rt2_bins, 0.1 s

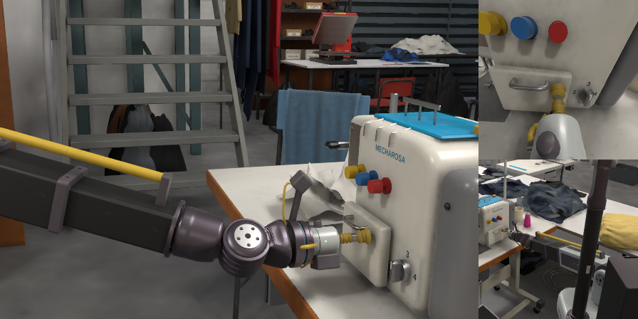R 804 438 870, 71 70 0, 66 -67 34, 40. Camera 1021 -318 1184, -49 84 -25, 86 51 1

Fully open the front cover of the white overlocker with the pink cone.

0 129 130 127 128 128 128 255
